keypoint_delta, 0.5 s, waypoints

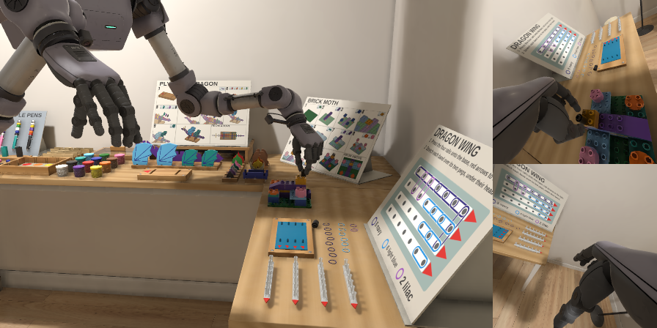R -222 106 616, 0 100 0, 88 0 -48, 96, tips 15 -12 123, 26 105 124, 5 106 125, -16 106 122, -40 102 103. L 175 319 1195, 2 100 0, -51 1 86, 12, tips 14 -28 124, 22 -66 125, 5 -44 67, -12 -42 59, -27 -39 54. Base. Camera 414, 0 25 97, 100 1 0

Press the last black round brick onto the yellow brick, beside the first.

R500500500t500500500i500500500m500500500r500500500 L500471500t501500500i499501500m500500507r500502506l500501505 B500500500
